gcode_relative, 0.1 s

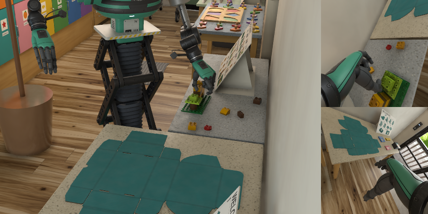R 330 -460 266, 0 0 -100, 100 0 0, 96, tips 15 -12 123, 21 106 124, 4 106 125, -13 107 122, -28 104 102. L 467 146 98, -1 7 -100, -98 -21 0, 36, tips 15 -11 116, 15 -79 111, 6 -43 75, -10 -40 66, -21 -39 59. Base. Camera 1891 -763 843, -81 40 -44, 44 90 2

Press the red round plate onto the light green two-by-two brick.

T2 G91 G1 X13.6 Y-4.7 Z-4.0 A0.5 B0.1 C-7.6 S30.6
T2 M100 (thumb) -0.6 1.7 1.6
T2 M100 (index) 1.3 3.3 -1.4
